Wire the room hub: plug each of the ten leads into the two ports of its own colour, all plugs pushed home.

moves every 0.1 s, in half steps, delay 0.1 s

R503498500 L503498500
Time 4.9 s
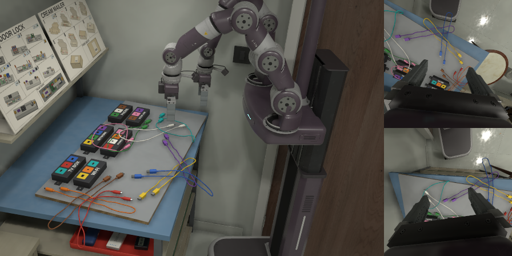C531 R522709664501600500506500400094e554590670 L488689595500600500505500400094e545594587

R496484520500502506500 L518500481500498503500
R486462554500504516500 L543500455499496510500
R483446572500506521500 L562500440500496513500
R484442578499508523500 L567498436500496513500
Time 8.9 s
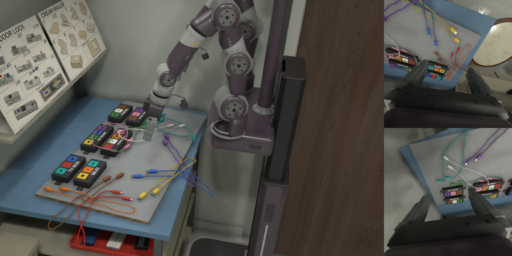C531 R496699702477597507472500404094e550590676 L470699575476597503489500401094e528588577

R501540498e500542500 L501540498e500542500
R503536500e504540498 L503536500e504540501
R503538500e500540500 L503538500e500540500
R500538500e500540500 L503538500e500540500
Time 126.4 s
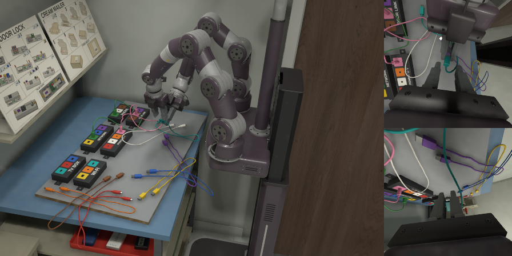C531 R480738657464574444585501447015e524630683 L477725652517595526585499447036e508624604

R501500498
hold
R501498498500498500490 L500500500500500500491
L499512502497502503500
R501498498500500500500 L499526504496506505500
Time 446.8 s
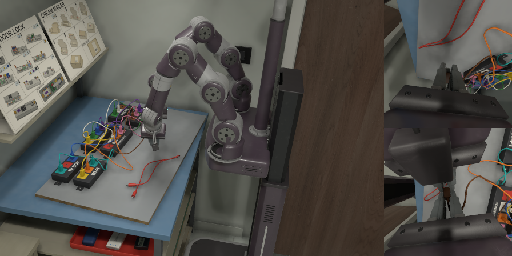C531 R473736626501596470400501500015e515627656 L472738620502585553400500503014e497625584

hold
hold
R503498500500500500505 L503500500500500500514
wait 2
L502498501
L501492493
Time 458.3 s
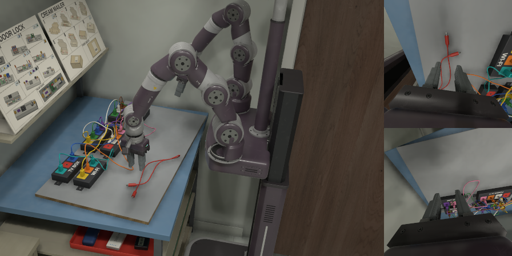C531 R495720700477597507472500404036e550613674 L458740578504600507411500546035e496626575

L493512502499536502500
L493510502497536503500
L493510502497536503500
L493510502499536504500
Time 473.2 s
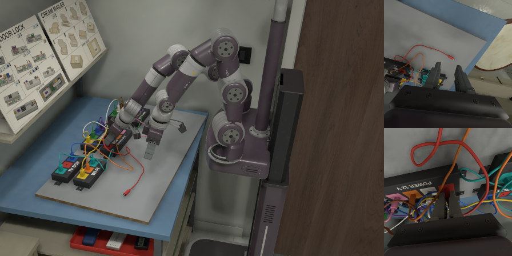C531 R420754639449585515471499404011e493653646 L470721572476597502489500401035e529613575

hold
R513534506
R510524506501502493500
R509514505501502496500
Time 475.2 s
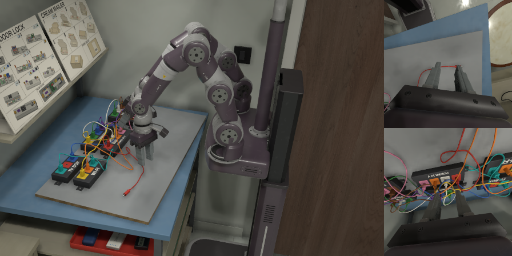C531 R438731645453587514472500404036e512630653 L467729573508599493436500423035e507619577

R575490572498500490500e543466542 L494514500486530488500
R575490572498500490500e544468540 L496514499485532490500
R577490570499500489500 L496514499485532490500e479520522
R577488570498500487500 L493512499485530490500e482524521
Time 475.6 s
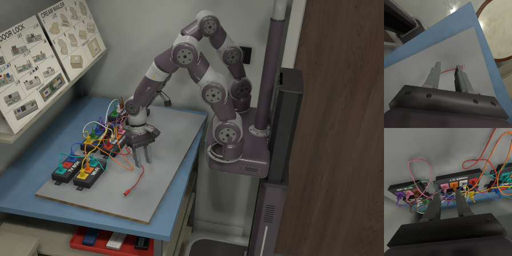C531 R454728661459590512471500404036e522621662 L465733573515597480420500440035e499622580

R574488571496500489500 L493512499485530493500
R574488571498502490500 L491512498484532494500
R577488570499502489500 L491514498482532493500
R577488570499500489500 L491512498483530496500
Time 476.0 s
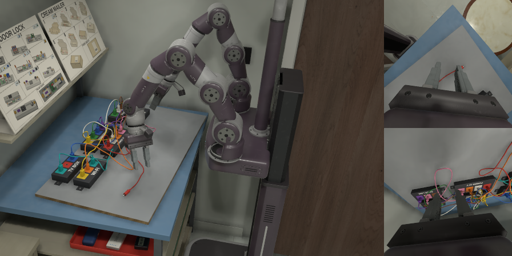C531 R470725676465593510471500404036e533615670 L463736573515593465408500462035e495627585

R574488571498500490500 L491512498481530497500
R575486572498500490500 L491512498481532497500
R574486571499500489500 L488512498483532499500
R571488565499500489500 L488512498483530499500
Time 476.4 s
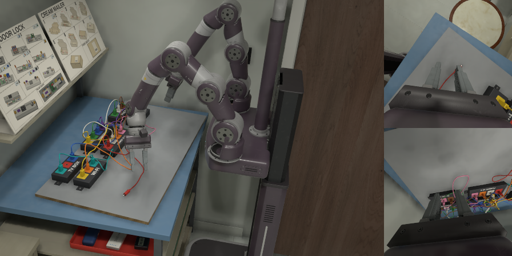C531 R486722691472596508472499404036e544612674 L460739572508586450401500485035e492631591

R546492542 L488512498482530500500
R518498516 L487512500480532502500
L488512498482532503500
L486512498482532503500
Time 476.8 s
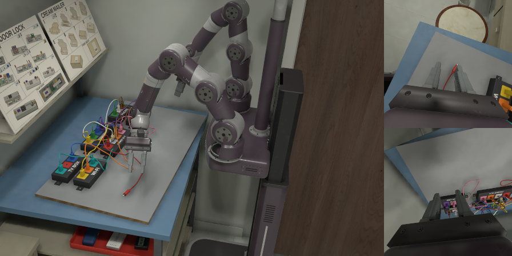C531 R495721700476597507472500404036e549611675 L457742572495578438400500508035e489636597

R503498500 L487512500483532504500
L487514500482530506500
L487520500484530507500
L486528501484530507500
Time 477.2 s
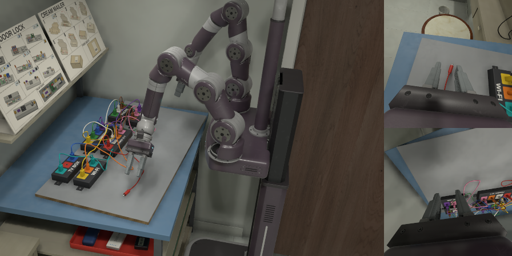C531 R495721700476597507472500404036e549611675 L454745572477568431405500532035e488641602

L492540501489522507500
L497546500495512503500
L501530498
hold
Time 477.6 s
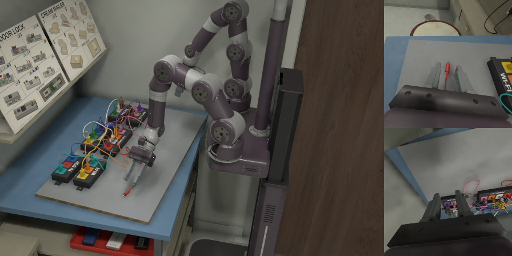C531 R495721701477597507472500404036e549611675 L451754573463561430412500547035e484651607

L503500500
hold
hold
hold
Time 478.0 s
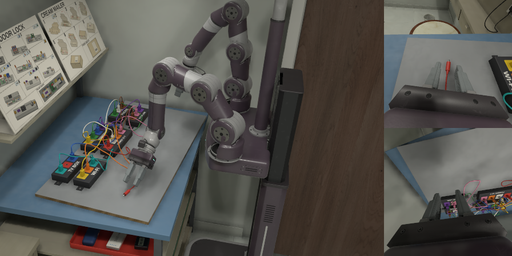C531 R495721701477597507472500404036e549611675 L452755573463561430412500547035e484652607

hold
L501498498
hold
R503498497 L503500497
hold
L501498498
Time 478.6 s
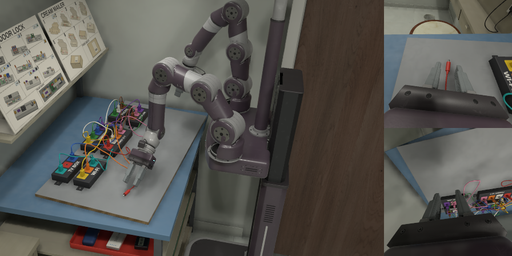C531 R495721700477597507472500404036e549611675 L452755572463561430412500547035e484652607

hold
L500500497500500500486
L495506488
L487514478
L488522480500500503500
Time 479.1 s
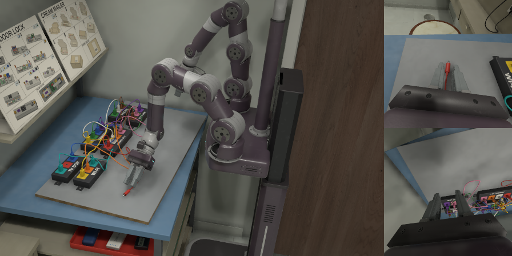C531 R495721700477597507472500404036e549611675 L450756571463561430412501547021e483653606

L492526485
L496518492
L501508498
hold
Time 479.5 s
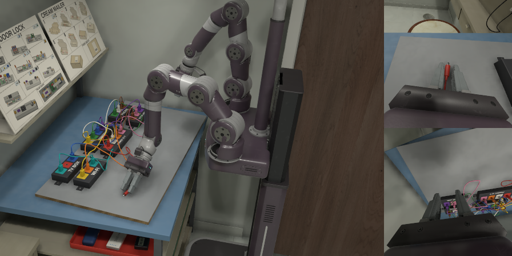C531 R495721700477597507472500404036e549611675 L448761568463561430412500547021e480658605

hold
L501500498500502500478
hold
hold
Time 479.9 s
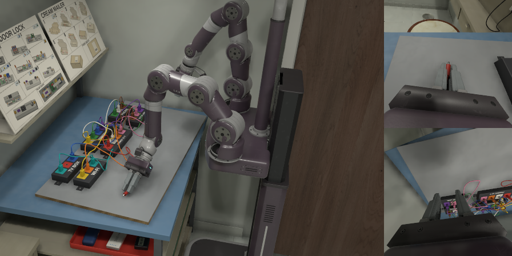C531 R495721700477597507472500404036e549611675 L448762568462561430412500548011e479658605

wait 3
L501478498500500500505
L501454498501498498500
L503428500505494497500
L502416501512488495500
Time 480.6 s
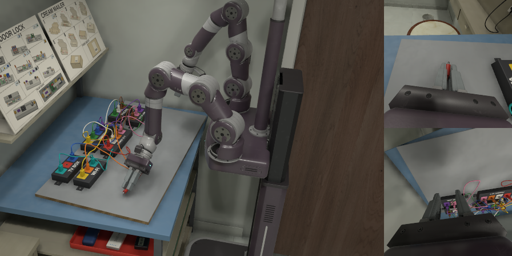C531 R495721700477597507472500404036e549611675 L448757568462561430412500548011e481654604

L502436504518482491500
L500464506522480490500
L499482504525478489500
L500492506528476489500
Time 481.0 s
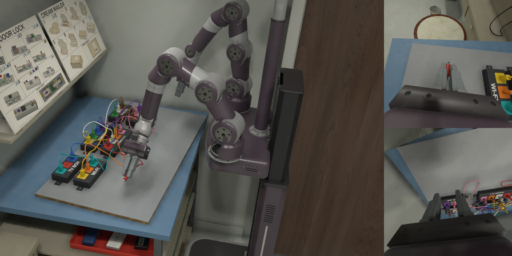C531 R495721700477597507472500404036e549611675 L449743569474572435407500537012e488638597

L499498507528476492500
L499498507528478495500
L499496507528478495500
L499496507529478496500
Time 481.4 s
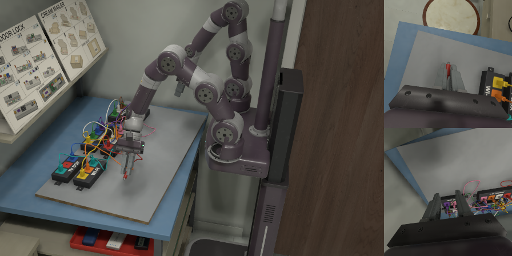C531 R495721700477597507472500404036e549611675 L448743571489585448402500520012e488634591

L499496507529478496500
L498496509528476498500
L497496510528476501500
L499496510528478501500
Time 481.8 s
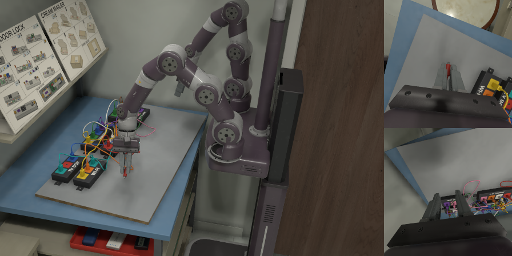C531 R495721700477597507472500404036e549611675 L447742573499595467400500502012e489632585

L498494509528478501500
L497494510529478503500
L494494510529476506500
L494492510529476506500
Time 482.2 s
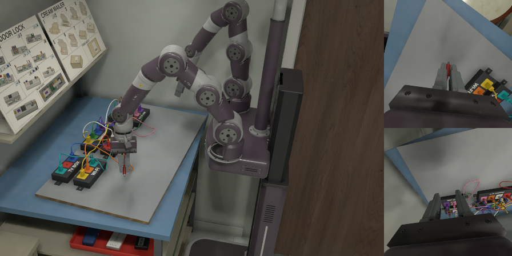C531 R495721700477597507472500404036e549611675 L446741575502599489401500485012e489631579

L491492511527476505500
L486492514526476506500
L476490516525474508500
L469488518523472509500
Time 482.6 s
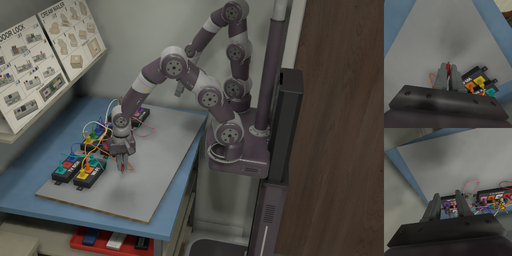C531 R495721700477597507472500404036e549611675 L444740578497600509405500467012e490630574

L459488523519472511500
L451486527517472511500
L443484527517470511500
L439484529517468511500
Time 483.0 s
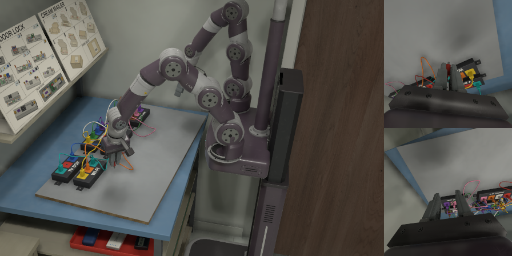C531 R495721700477597507472500404036e549611675 L434738582486596522415500448012e489631572

L436486529514468512500
L434484531512468513500
L436484529512468513500
L436484529511468515500
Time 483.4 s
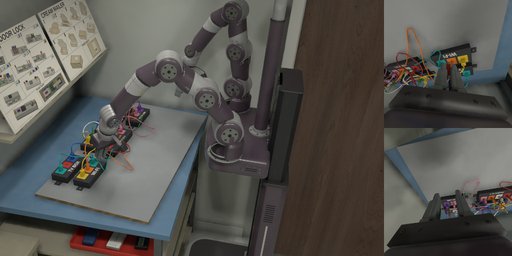C531 R495721700477597507472500404036e549611675 L420735589472592528430500429012e486634574

L436484529511466515500
L435484526510466516500
L435488526510468516500
L435496526507470516500
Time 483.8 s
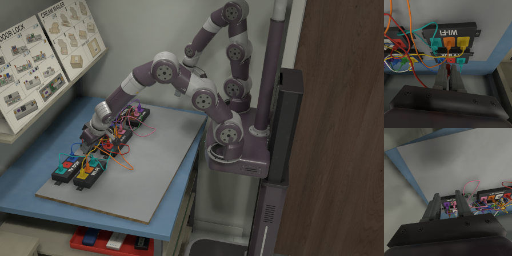C531 R495721700477597507472500404036e549611675 L405732595456586526450500413012e483637578

L442524525505472515500
L453552521504476514500
L474558512502486510500
L495546503
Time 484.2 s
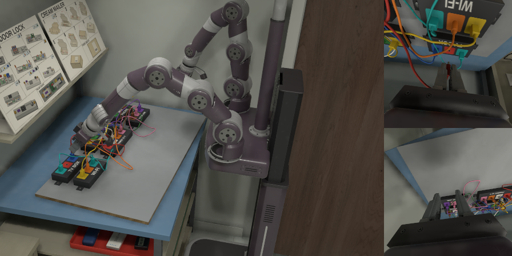C531 R495721700477597507472500404036e549611675 L392737600443580519469500405012e477645583

L503524500500500500500
L504508501
hold
hold
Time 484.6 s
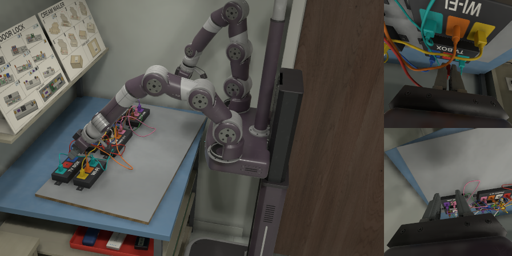C531 R495721700477597507472500404036e549611675 L391744600441579518471500404012e475651583

hold
hold
L493510502502500501490
L486522504
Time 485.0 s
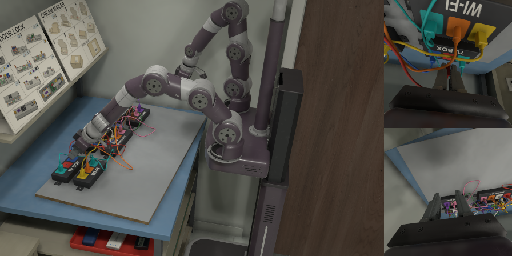C531 R495721700477597507472500404036e549611675 L391744601441579518471500404012e475651584

L482524506500500503500
L484520507
L489512504500500503500
L493508502
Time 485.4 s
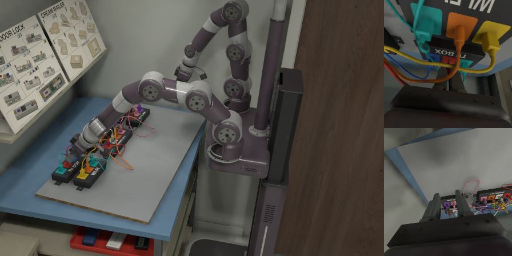C531 R495721700477597507472500404036e549611675 L387750602441578519471500404011e472657584

L496506502
L499506502
L501506498
L503506500
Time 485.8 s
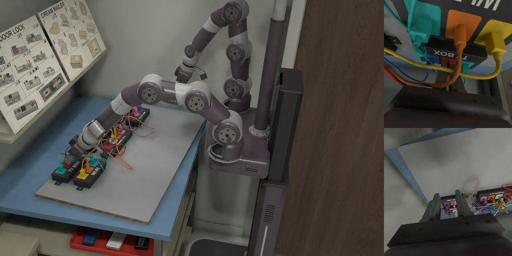C531 R495721700477597507472500404036e549611675 L386752602440578518471500404011e472660585

L503506500
L503508500
hold
hold
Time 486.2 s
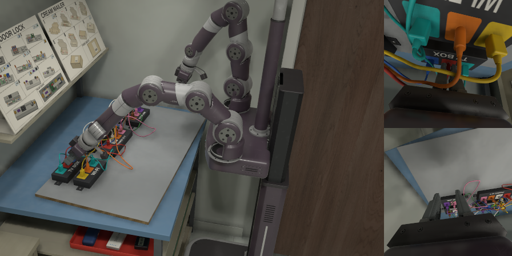C531 R495721700476597507472500404036e549611675 L386753602439577519471500404011e472661584

hold
L503510500
L504516501
L508526499500500494500
L513536498499500492500
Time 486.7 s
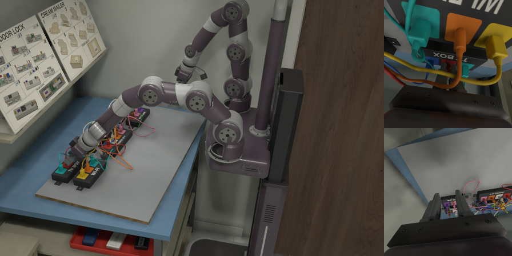C531 R495721700476597507472500404036e549611675 L386753602439577519471500404011e472662584

L515536497
L517542499499500492500
L517540499
L515534497
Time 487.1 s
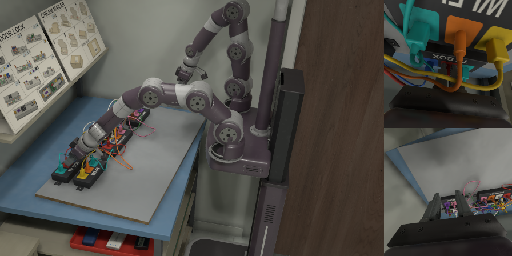C531 R496721700476597507472500404036e549611675 L386754602439577519471500404012e471664584

L511524499498502493500
L508514499498502496500
R498498499 L508512499
L508512499501500496500
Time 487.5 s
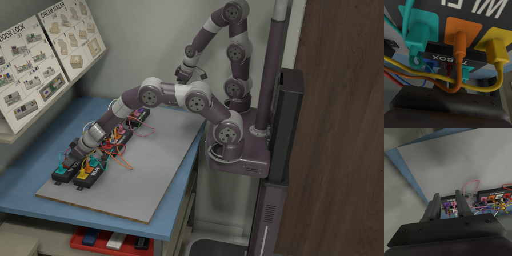C531 R495721700476597507472500404036e549612675 L386755602440578518471500404011e471663585

hold
hold
R496498499502484501534 L506504500498500499510
R490498499502470504500 L504498498500500500500
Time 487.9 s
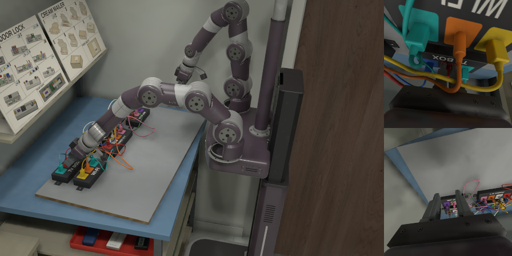C531 R495721700476597507473500404037e549611675 L386755602440578518471500404011e471663584

R490498499500466506500 L510486495
R492498501500464506500e498506506 L519472493
R493496499500464506500 L535446490
R491496498499464507500 L546424486
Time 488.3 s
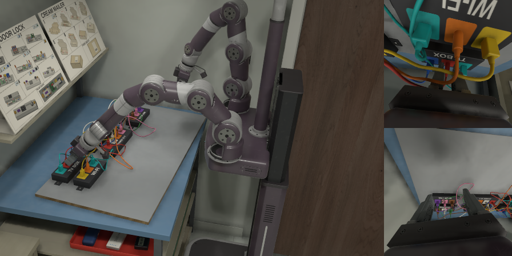C531 R492721700472596500500500400070e548612676 L388751601440578518471500404021e474660584

R490498499499464507500 L551414483e543412489
R486500501501468508500 L557424480498498499540
R475498502498482514500 L567440473500494497540
R465496504496500517500 L581458466500492497540
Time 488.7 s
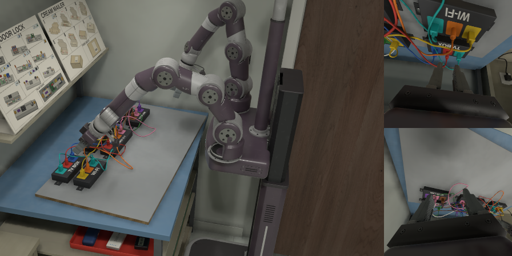C531 R489720700467594492524500403070e546613679 L400733597439578517472500404042e484643582

R468494507496516517500 L591466461498492496512
R472496508497528516500 L593474461500492494500
R475496508500534516500 L595478460500490494500
R476496506500534513500 L592480460498490496500
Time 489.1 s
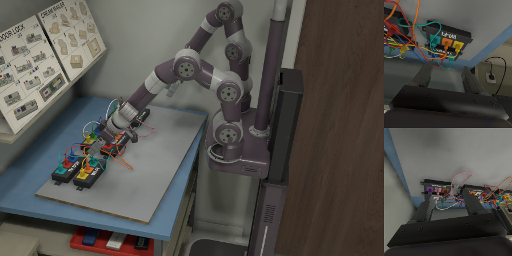C531 R482720702455589495510500400070e543614680 L419726589440579513479500402069e501633579

R477494509500534513500 L593480461498492496500
R477494509501534514500 L593480461500492494500
R479494509502534513500 L591480461498490493500
R481494507502532513500 L585480462498490493500
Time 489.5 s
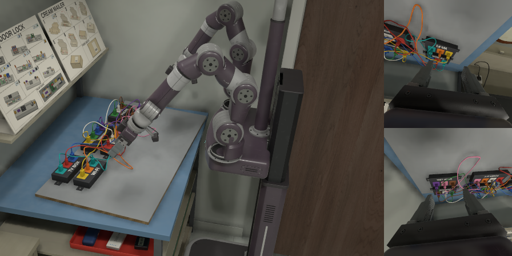C531 R476720704447585509484500401070e544615678 L439721581441580509485500401069e519626576

R489496504502520507500 L553488477
L521498491
R499498502 L503502500
hold
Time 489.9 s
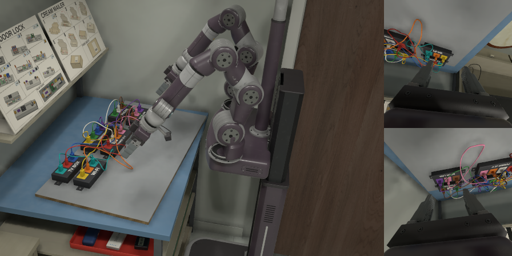C531 R474719705446582516472500404070e546619676 L448719576443582507489500401069e529622576

R500500500499500502500
hold
hold
R470506477500500500460
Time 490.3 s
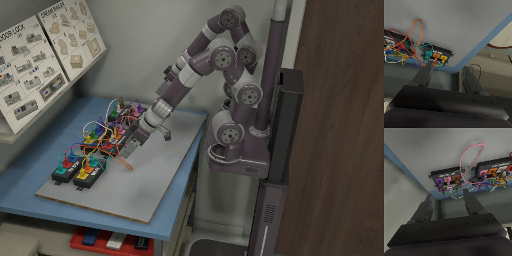C531 R474719705445582516472500404070e546619676 L448719577443582506489500401069e528622576

R434514454500500500460
R420516445500500500460
R423514445500500500480
R423514445
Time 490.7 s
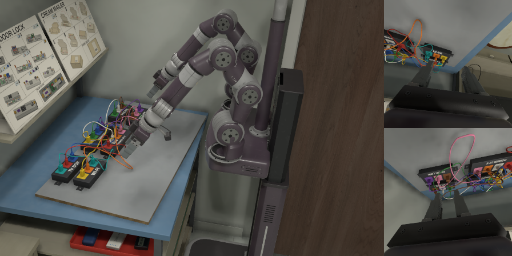C531 R460723696446582517472501404030e539623675 L448719577443582506489500401069e528621576

R423514445
R425514446
R425514446
R423514445499500502500
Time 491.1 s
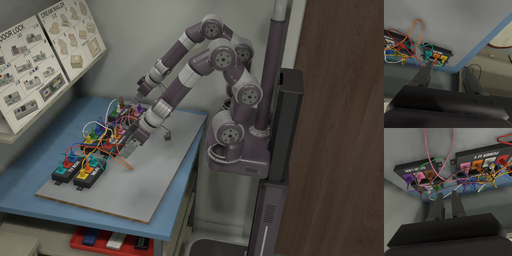C531 R444727684446582517471501404020e526628672 L448719577443582506489500401069e528622576

R423514445e440534475
R422516447500500503500
R422516450
R424520454
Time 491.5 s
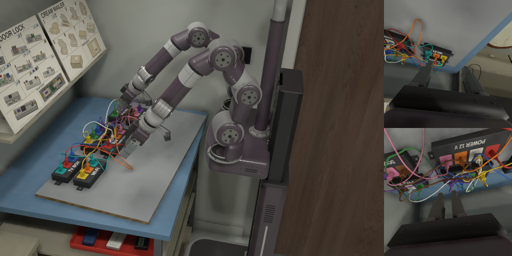C531 R426731672446582517471501404020e512636666 L448719577443582506489500401069e528622576

R427526459
R444530476
R464528493
R480516502
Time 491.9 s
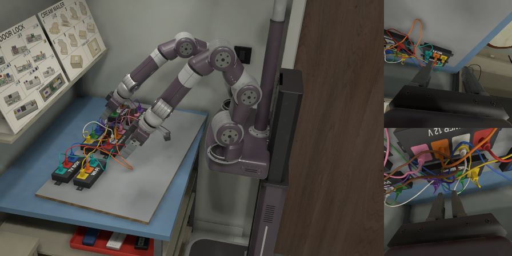C531 R413738665446582517471501404020e499645662 L448719576443582506489500401069e528622576

R495504503
hold
R502498501499500502500
hold
